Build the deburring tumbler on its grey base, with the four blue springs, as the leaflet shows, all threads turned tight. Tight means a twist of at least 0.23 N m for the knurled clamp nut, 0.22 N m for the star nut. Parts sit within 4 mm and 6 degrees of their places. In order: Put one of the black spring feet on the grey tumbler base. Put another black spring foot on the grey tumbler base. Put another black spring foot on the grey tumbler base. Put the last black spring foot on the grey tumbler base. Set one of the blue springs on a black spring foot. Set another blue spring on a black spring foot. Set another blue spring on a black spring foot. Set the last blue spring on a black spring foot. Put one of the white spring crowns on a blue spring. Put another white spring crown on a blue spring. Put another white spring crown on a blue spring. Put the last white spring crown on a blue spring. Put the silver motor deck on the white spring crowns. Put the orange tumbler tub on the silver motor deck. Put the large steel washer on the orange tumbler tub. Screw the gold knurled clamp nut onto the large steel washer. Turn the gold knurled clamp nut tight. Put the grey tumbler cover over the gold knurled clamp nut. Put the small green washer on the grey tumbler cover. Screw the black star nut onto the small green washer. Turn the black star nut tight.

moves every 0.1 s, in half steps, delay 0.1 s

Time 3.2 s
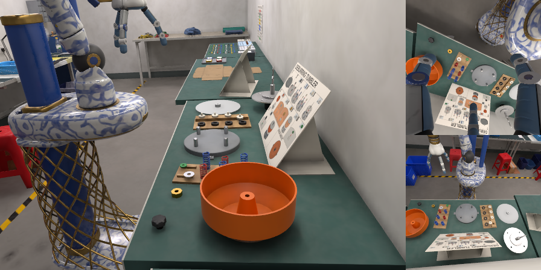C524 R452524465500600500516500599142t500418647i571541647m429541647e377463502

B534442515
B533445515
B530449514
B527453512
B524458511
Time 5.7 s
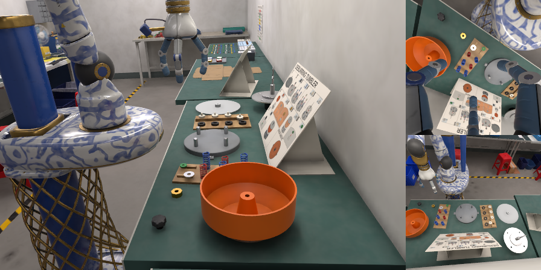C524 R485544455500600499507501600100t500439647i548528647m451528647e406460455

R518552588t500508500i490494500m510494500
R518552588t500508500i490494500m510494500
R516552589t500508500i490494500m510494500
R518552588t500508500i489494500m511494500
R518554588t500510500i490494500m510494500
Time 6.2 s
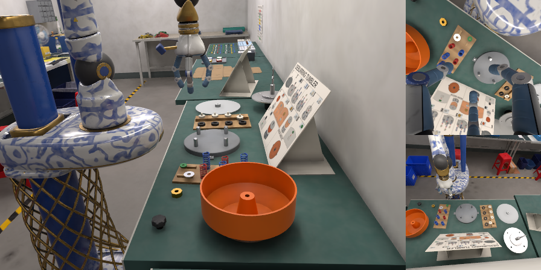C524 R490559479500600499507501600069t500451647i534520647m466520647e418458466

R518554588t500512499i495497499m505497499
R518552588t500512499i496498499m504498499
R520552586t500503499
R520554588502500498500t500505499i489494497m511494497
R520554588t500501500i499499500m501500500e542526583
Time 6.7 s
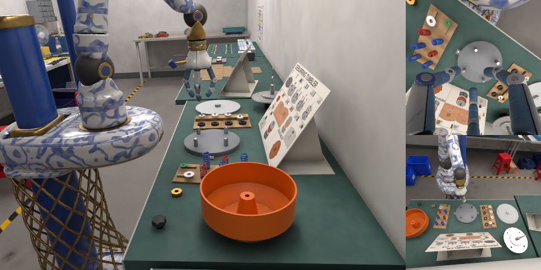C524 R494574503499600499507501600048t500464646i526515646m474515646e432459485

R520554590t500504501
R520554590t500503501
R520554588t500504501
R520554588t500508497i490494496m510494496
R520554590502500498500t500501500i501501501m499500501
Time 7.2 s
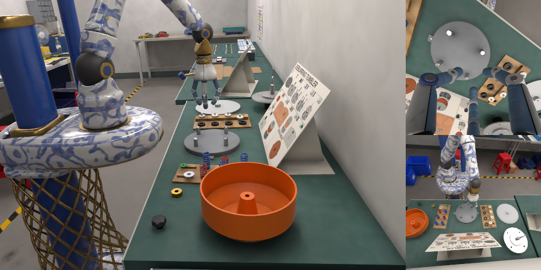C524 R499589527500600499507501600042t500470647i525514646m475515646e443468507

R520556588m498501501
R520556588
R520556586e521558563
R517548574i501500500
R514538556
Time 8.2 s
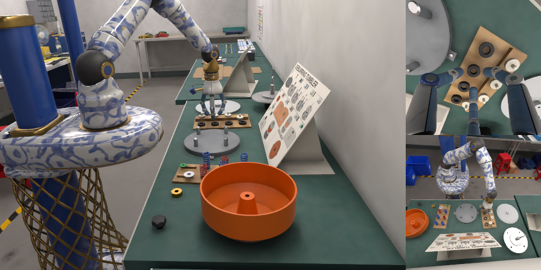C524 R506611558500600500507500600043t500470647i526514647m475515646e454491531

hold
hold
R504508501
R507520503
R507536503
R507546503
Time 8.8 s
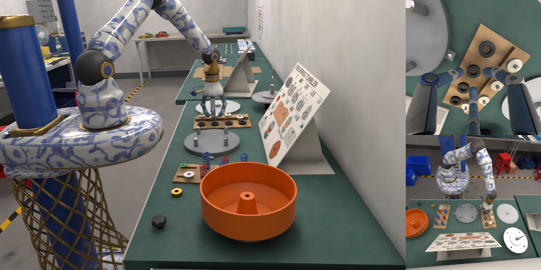C524 R506614558500600500507500600043t500470647i526514647m475515646e455492532

R504536501
R502520502
R500510500
hold
R500502500
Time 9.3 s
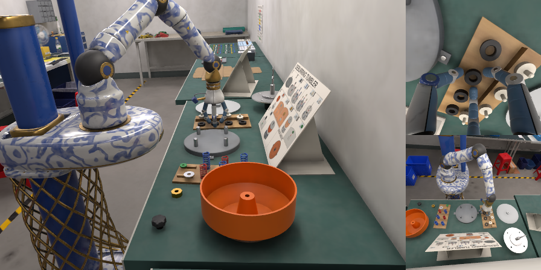C524 R507621558500600500507500600042t500470647i525514647m475515646e458497534

R500502500
Ri501501500
hold
Rt500503500i499500500m502499500
Rt500505500i496498500m504497500
Rt500505500
Rt500505500m504497500
Rt500505500i496498500m504498500
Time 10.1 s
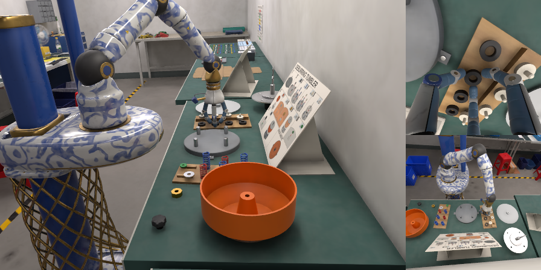C524 R507621558500600500507500600034t500475647i522513646m478512646e458497534

Rt500505500m504498500
Rt500501500i496498500m500499500
Rt500503499i497498499m503498499
Rt500506497i493496497m508495496
Rt500509496i491495496m511494495
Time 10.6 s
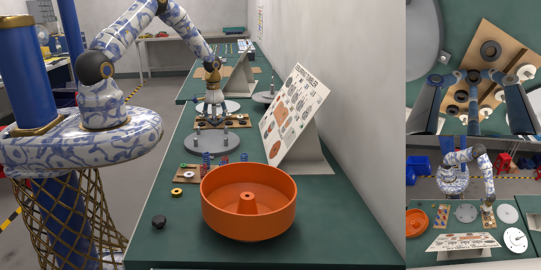C524 R507621559500600500507500600030t500478647i520512647m480511647e458497534

hold
R500494498t500507497m509494496
R500486498
R500472498i492494496
R496462493
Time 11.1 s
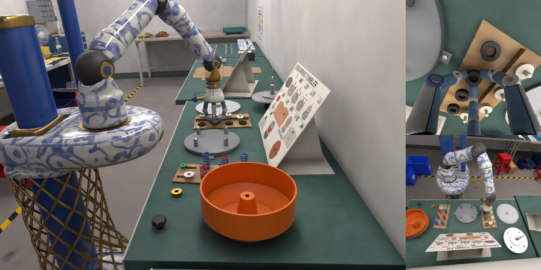C524 R507619558500600500507500600028t500479646i519512646m481511646e458496533

R486458464e480460480
R476458433
R471462416
R469468410
R469474410
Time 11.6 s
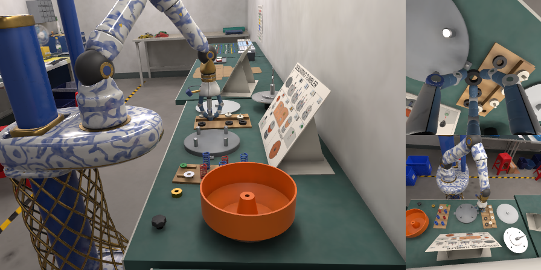C524 R502608544501600500507499600028t500478646i519511646m481511646e453484525

R469476408
R469480408
R467482409e484466452
R467484409e484470454
R467488409
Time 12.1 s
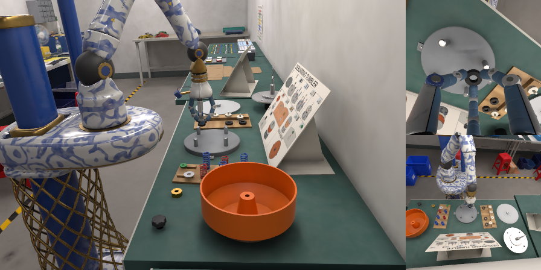C524 R493603519501600501507499600028t500478646i519511646m481511646e450472510

R473494420
R479498437
R485502458
R493506475
R496506489
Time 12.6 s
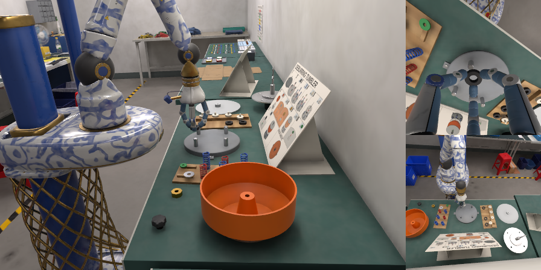C524 R487602502501600500507500600028t500478646i519511646m481511646e448467499

hold
R500500500
hold
R500502500
R502512498
R504524497
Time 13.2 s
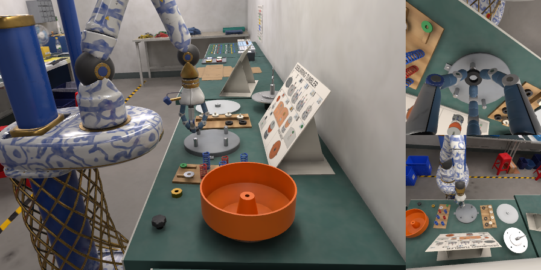C524 R487603501501600500507500600028t500478646i519511646m481511646e449467499

R504530497
R502530500
R500522500
R500518500
R500520498
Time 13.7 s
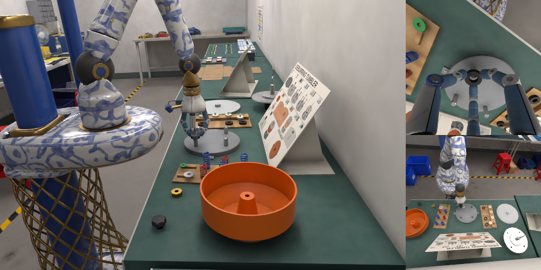C524 R488610500500600500507500600028t500478646i519511646m481511646e457471500

R500526500
R500528500
R500526500
R500520498
R500510498
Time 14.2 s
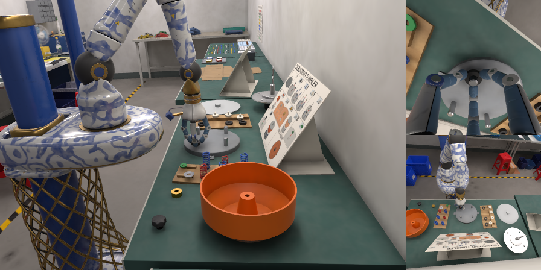C524 R488617500500600500507500600028t500478646i519511646m481511646e464476500

R500504500
hold
hold
R500500500500496500500t500506498i494495497m506495497
R500498500500494500500t500502499i498498499m502498499
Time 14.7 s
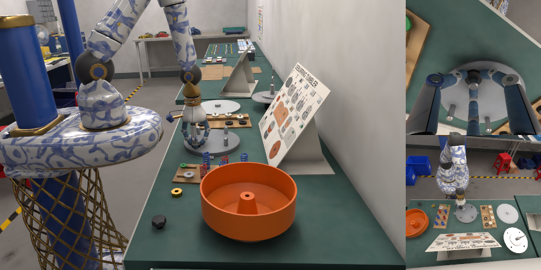C524 R488618500501600500507500600028t500478646i519511646m481511646e466477500

R500496500t500499500i501500500m500501500
R500492498t500499500i501501500m499501500
R500478498t500498500i501501500m498501500
R500462500t500498500i502501500m498501500
R499444504t500495500i504502500m496502500e438466509
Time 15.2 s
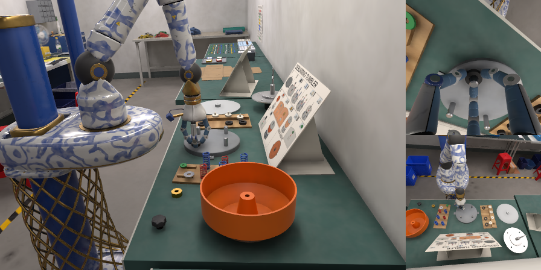C524 R488616500501600500505500600032t500477647i521512646m480512646e463475499

R500434512t500495500m496502500
R503448544
R507468576m498501500
R509484592498502502500
R507494594
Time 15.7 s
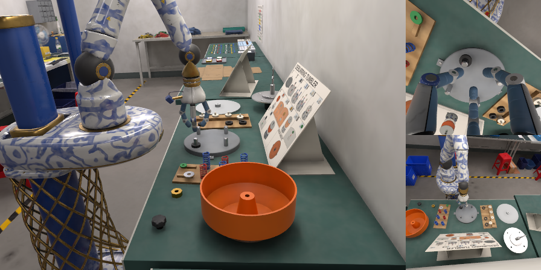C524 R488602509501600500505500600042t500471647i525514646m475514646e448468503

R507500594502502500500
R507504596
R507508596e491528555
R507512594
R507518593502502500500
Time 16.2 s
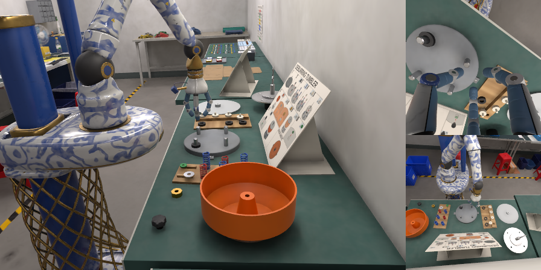C524 R490603536500600499506501600042t500471647i525514646m475515646e445474517

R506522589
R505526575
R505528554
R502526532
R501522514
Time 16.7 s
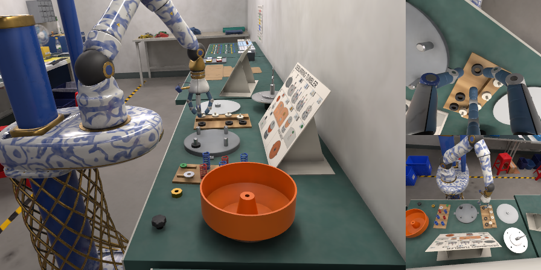C524 R492609557500600499507501600042t500471647i525514646m475515646e446484530

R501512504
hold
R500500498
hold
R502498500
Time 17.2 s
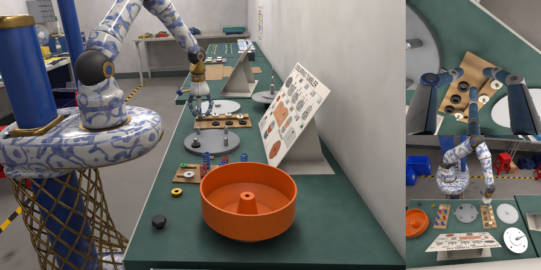C524 R492612559500600500507500600042t500471647i525514646m475515646e447487531

R515496501
R529492500
R545492499
R555492499
R553498499e522520506
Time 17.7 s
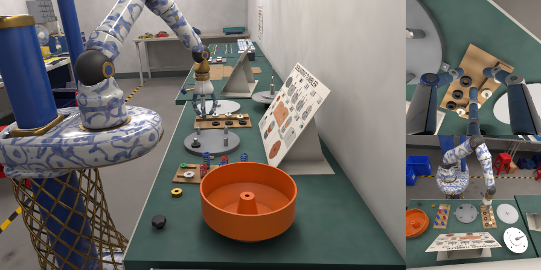C524 R498611559500600500507500600042t500471647i525514646m475515646e450488531

R543502499e518522509
R529508500e515518505
R516512501e513512503
R506508501e507506503
Re500502500
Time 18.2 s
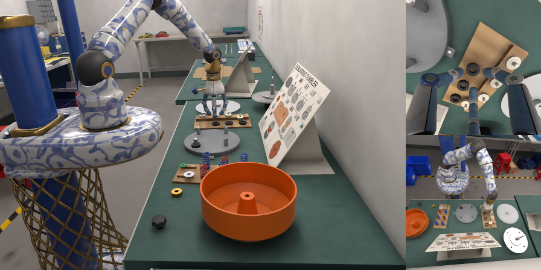C524 R508612559500600500507500600042t500471647i525514646m475515646e455493532

hold
hold
R500508500
R500518498
R498530498
